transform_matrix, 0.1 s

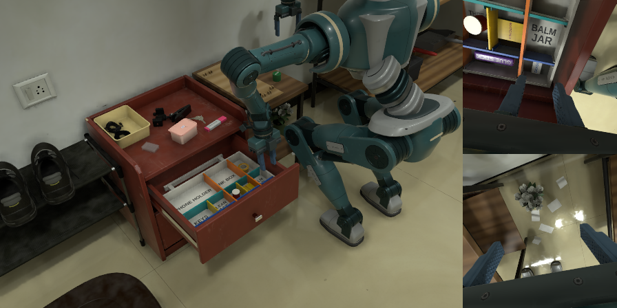R 604 -130 598, -1 0 -100, -1 -100 0, 110. L 78 397 419, -16 -1 -99, 8 -100 0, 40. Base. Camera -805 1071 1386, 66 -40 -64, -56 -83 -7
right matrix: 1.000 -0.005 -0.006 0.604 -0.006 -1.000 -0.004 -0.130 -0.006 0.004 -1.000 0.598; gripper: 0.110
left matrix: 0.983 0.079 -0.164 0.078 0.078 -0.997 -0.013 0.397 -0.164 0.000 -0.986 0.419; gripper: 0.040
base: 0.000 0.000 0.000

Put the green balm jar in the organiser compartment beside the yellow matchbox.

right matrix: 1.000 -0.005 -0.006 0.604 -0.005 -1.000 -0.004 -0.130 -0.006 0.004 -1.000 0.598
left matrix: 0.989 0.027 -0.147 0.131 0.024 -1.000 -0.016 0.386 -0.147 0.013 -0.989 0.448; gripper: 0.057
